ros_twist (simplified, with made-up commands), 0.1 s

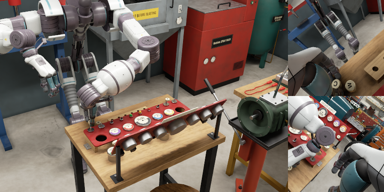R 615 -354 1072, 0 0 -100, 94 34 0, 35, tips 21 30 153, 33 86 155, 9 86 154. L 612 -169 845, 0 0 -100, 99 -12 0, 25, tips 22 -35 153, 34 -79 155, 9 -81 155. Base. Camera 1916 -585 1806, -75 42 -51, 47 88 3

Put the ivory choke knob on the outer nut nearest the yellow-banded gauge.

right_twist: {linear: {x: 0.000, y: 0.000, z: 0.000}, angular: {x: 0.00, y: 0.00, z: 0.00}}
right_gripper: {position: 0.035}
right_thumb: {thumb_x: 0.000, thumb_y: 0.000, thumb_z: 0.000}
right_index: {index_x: 0.000, index_y: 0.000, index_z: 0.000}
right_middle: {middle_x: 0.000, middle_y: 0.000, middle_z: 0.000}
left_twist: {linear: {x: 0.000, y: 0.000, z: 0.000}, angular: {x: 0.00, y: 0.00, z: 0.00}}
left_gripper: {position: 0.015}
left_thumb: {thumb_x: -0.005, thumb_y: -0.010, thumb_z: 0.000}
left_index: {index_x: 0.000, index_y: 0.021, index_z: 0.000}
left_middle: {middle_x: 0.000, middle_y: 0.020, middle_z: 0.000}
cmd_vel: {linear: {x: 0.000, y: 0.000}, angular: {z: 0.00}}
